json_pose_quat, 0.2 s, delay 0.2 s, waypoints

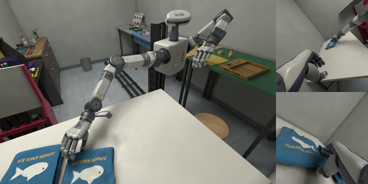R 291 -981 831, 32 -50 -80, 43 -67 60, 42, tips 15 18 124, 21 75 125, 4 75 125, -12 76 122, -28 78 109. L 407 -285 1035, 4 -42 -91, -8 90 -42, 22, tips 15 -28 124, 21 -66 125, 4 -65 125, -13 -67 121, -28 -68 109. Base. Camera 706 -973 1362, -62 53 -58, 67 74 -5
{"right": {"position": [0.291, -0.981, 0.831], "rotation": [0.302, 0.910, 0.268, 0.089], "gripper": 0.042, "thumb": [0.015, 0.018, 0.124], "index": [0.021, 0.075, 0.125], "middle": [0.004, 0.075, 0.125], "ring": [-0.012, 0.076, 0.122], "little": [-0.028, 0.078, 0.109]}, "left": {"position": [0.407, -0.285, 1.035], "rotation": [0.010, -0.043, 0.975, -0.216], "gripper": 0.022, "thumb": [0.015, -0.028, 0.124], "index": [0.021, -0.066, 0.125], "middle": [0.004, -0.065, 0.125], "ring": [-0.013, -0.067, 0.121], "little": [-0.028, -0.068, 0.109]}, "base": [0.000, 0.000, 0.000]}

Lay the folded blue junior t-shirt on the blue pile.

{"right": {"position": [0.288, -0.975, 0.832], "rotation": [0.299, 0.911, 0.270, 0.089], "gripper": 0.029, "thumb": [0.015, 0.025, 0.124], "index": [0.021, 0.067, 0.125], "middle": [0.004, 0.067, 0.125], "ring": [-0.012, 0.067, 0.122], "little": [-0.028, 0.068, 0.109]}, "left": {"gripper": 0.023, "thumb": [0.015, -0.027, 0.124], "index": [0.021, -0.066, 0.126], "middle": [0.004, -0.066, 0.125], "little": [-0.028, -0.067, 0.109]}}
